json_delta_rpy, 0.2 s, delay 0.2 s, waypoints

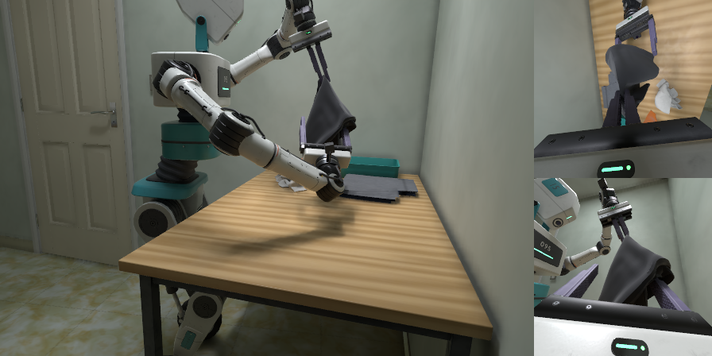R 481 -124 1047, -5 80 60, 99 11 -6, 114. L 485 -46 1181, 37 -3 -93, -93 7 -37, 8. Base. Camera 411 -1249 1120, -9 97 -22, 100 9 2

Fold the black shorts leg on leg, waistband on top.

{"right": {"position": {"x": 0.3, "y": -11.3, "z": 11.5}, "rotation": {"roll": -3.5, "pitch": -0.4, "yaw": -1.0}, "grip": 0.85}, "left": {"position": {"x": -0.6, "y": 0.0, "z": 1.3}, "rotation": {"roll": -0.2, "pitch": -0.3, "yaw": 0.1}, "grip": 0.04}, "base": {"forward": 0.1, "left": 0.1, "turn_left": 0.0}}
